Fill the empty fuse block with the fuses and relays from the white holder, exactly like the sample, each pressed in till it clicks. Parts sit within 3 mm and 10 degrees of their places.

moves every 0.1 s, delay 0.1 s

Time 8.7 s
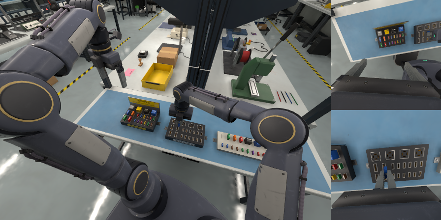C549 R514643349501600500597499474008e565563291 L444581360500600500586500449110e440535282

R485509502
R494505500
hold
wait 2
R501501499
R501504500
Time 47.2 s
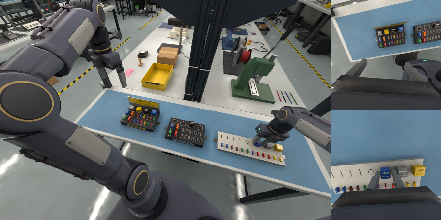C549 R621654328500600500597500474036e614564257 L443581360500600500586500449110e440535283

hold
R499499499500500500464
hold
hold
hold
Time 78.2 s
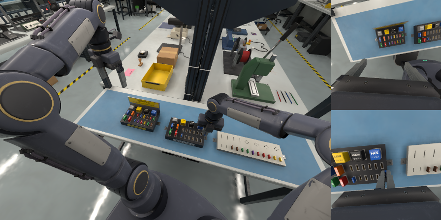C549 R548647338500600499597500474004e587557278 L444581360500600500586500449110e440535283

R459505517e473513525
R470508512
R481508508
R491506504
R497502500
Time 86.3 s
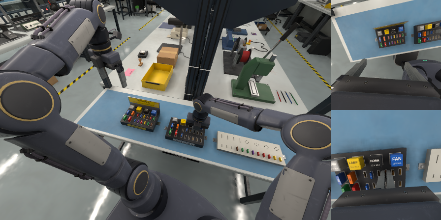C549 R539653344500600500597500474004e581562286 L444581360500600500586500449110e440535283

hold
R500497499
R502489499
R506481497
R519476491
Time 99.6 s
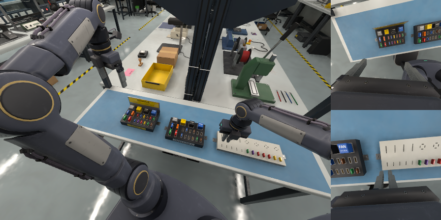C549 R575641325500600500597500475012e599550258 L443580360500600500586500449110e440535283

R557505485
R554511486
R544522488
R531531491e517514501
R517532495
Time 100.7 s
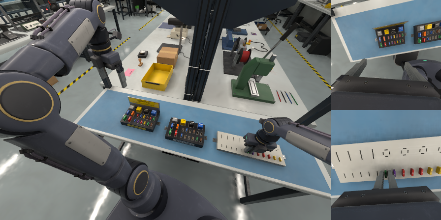C549 R605657318500600500597500475012e610557252 L443581360500600500586500449110e440535283

hold
hold
hold
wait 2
R499493500
R498483500
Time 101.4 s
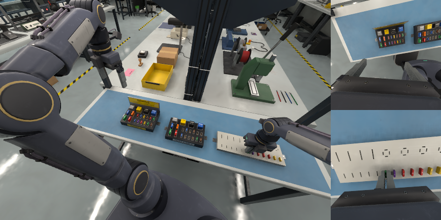C549 R605657318500600500597500475004e610557252 L443581360500600500586500449110e440535283

R488476504
R472477511
R457482518
R450490521
R448495521e487503527
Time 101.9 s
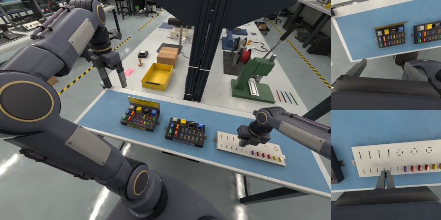C549 R592647323500600500597500475004e606553253 L443581360500600500586500449110e440535283

R446498522e486506530
R446499522
R447500522
R450502521
R452504520
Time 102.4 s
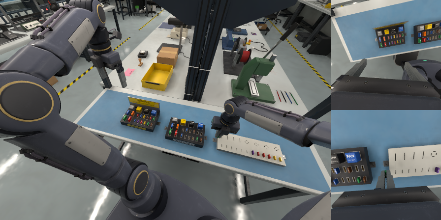C549 R564646335501600500597499475004e596555269 L444581360500600500586500449110e440535283

R460507516
R472509511
R484508506
R494504502
hold
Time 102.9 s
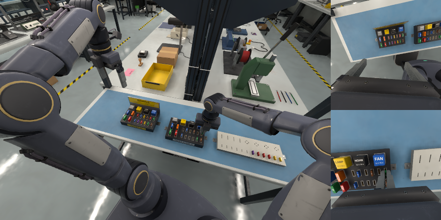C549 R549650341500600500597500475004e587559280 L444581360500600500586500449110e440535282

hold
hold
R500503499
R500507499
R501512498e503507505
R500514498
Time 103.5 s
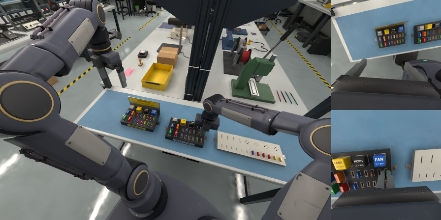C549 R549652341500600500597500475004e587560281 L444581360500600500586500449110e440535283

R500513498
hold
hold
R500504499
R500500499500500501510
R500499499500500500508
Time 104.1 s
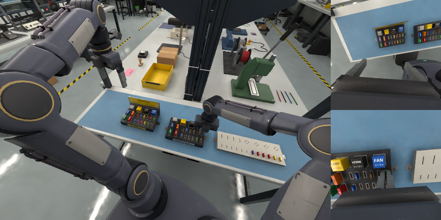C549 R549654341500600500597500475004e587561282 L444581360500600500586500449110e440535283

hold
hold
hold
hold
R500497498
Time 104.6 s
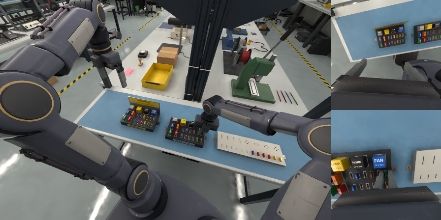C549 R549653341500600500597500475012e587561282 L444580360500600500586500449110e440535283

R501487498
R505477497
R520474491
R538478483
R550485478
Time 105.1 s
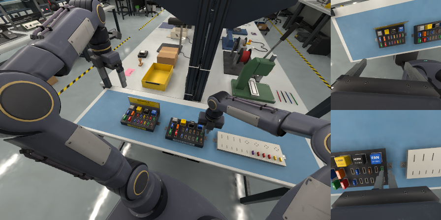C549 R554645339501600500597499475012e589557277 L444581360500600500586500449110e440535282

R553492476e526493467
R555497476
R556499475
R556500475
R554501476
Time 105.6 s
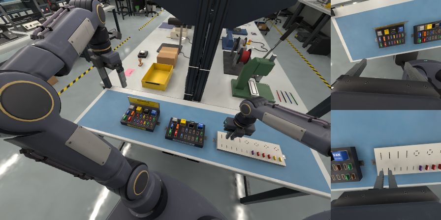C549 R581642328500600500597500475012e601553260 L443581360500600500586500449110e440535283

R555504476500501500500
R552509477
R544519480e516509486
R535528484
R519531491
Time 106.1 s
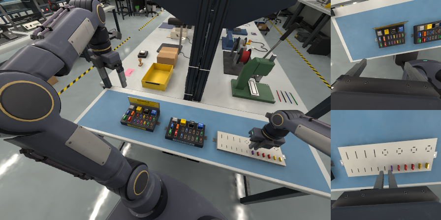C549 R607648318500600500597500474012e608553248 L443580360500600500586500449110e440535283

R506524497
R500514499
R499505499
R499499499500500500500
hold
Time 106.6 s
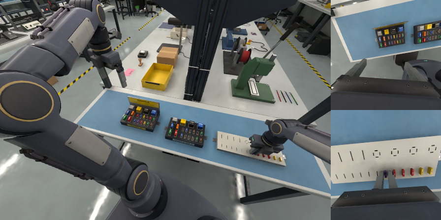C549 R610657316500600500597500474012e612557249 L443580360500600500586500449110e440535283

R500499500
R500500500500500500488
hold
hold
hold
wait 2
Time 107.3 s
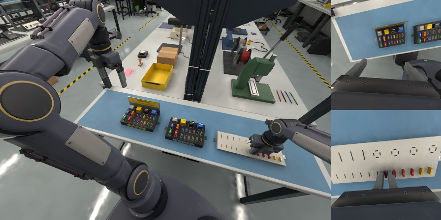C549 R610657316500600500597500474012e612557250 L443580360500600500586500449110e440535283

hold
hold
R500497499
R499489499
R496480500
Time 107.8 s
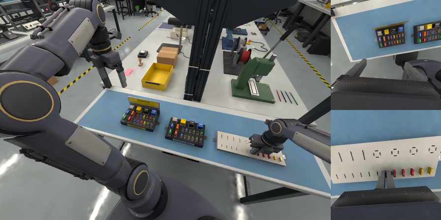C549 R610656316500600500597500474004e611556249 L443580360500600500586500449110e440535283

R484474503
R469474507
R457480510
R451488511
R447494512e489498519
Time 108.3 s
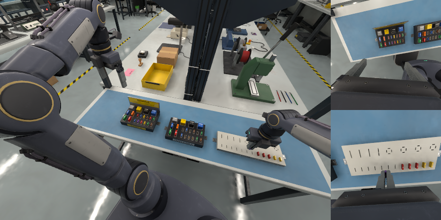C549 R597645320500600500597500474004e605551251 L443580360500600500586500449110e440535283

R447498512e489500522
R446500512e487501524
R448500512e484502525
R448499512e483503526
R448499513e481503527
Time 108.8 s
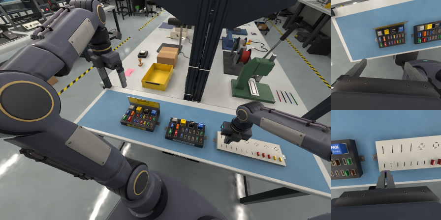C549 R572644325500600500597500474004e599551260 L443581360500600500586500449110e440535283

R447499513e479504528
R447500512
R448501511
R449502512
R452505511
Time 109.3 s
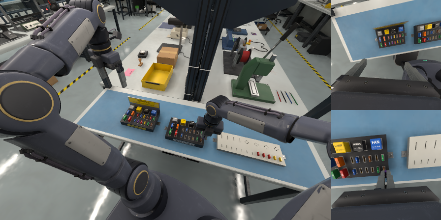C549 R542645332500600500597500474004e584554277 L444581360500600500586500449110e440535283

R459509509
R471512506
R482513504
R492508501
hold
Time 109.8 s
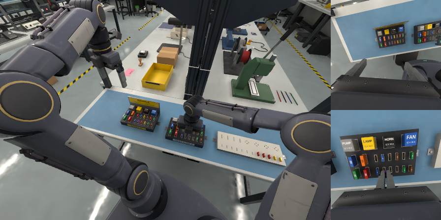C549 R526650336500600500597500474004e575558285 L444581360500600500586500449110e440535283

hold
hold
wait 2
R501503499
R501508499e502506505
R501513499
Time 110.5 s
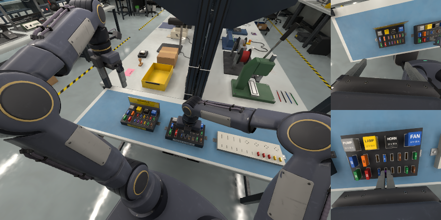C549 R526651336500600500597500474004e575559286 L444581360500600500586500449110e440535283

R501514499
R500513499
hold
hold
R500504499
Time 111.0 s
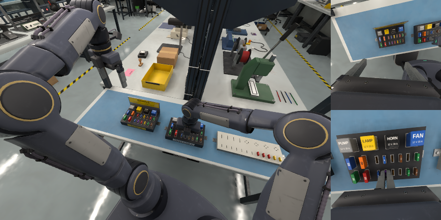C549 R526654337500600500597500474004e575560287 L444581360500600500586500449110e440535283

R500500499500500500510
R500499499500500500508
hold
hold
hold
hold
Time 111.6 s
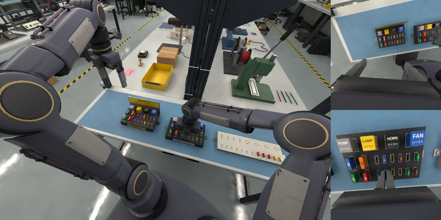C549 R526653336500600500597500474004e575560286 L444581360500600500586500449110e440535283

hold
hold
R501498498
R503490498
R507480497
R520475494
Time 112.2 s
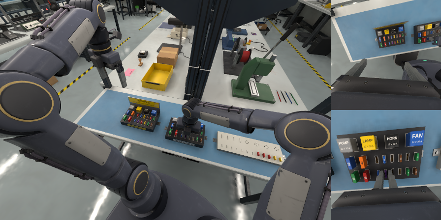C549 R526652336500600500597500474012e575559286 L444581360500600500586500449110e440535283

R534477490
R546484487
R551490486e531492472
R554496485e531495472
R554498485
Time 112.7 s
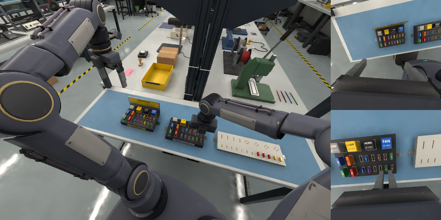C549 R544643332500600500597500474012e586553274 L444581360500600500586500449110e440535283

R554499485
R553499486
R553500485
R553500485
R553500485
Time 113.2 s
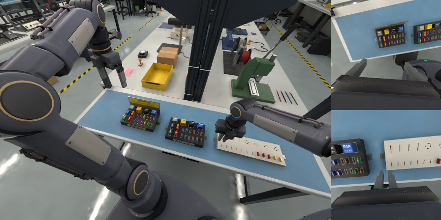C549 R574642325500600500597500474012e600550257 L443581360500600500586500449110e440535283

R554500485e516502477
R552500486e515503479
R553501486e514504481
R552505486
R549511486
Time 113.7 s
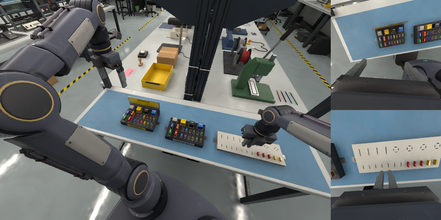C549 R599643319500600500597500474012e606551248 L443580360500600500586500449110e440535283

R540521489
R528528492
R515529496
R505522498
R500512499
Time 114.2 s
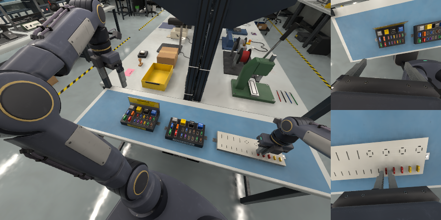C549 R617655315500600500597500474012e613557247 L443580360500600500586500449110e440535283

R499504499
hold
hold
R500499499500500500488
hold
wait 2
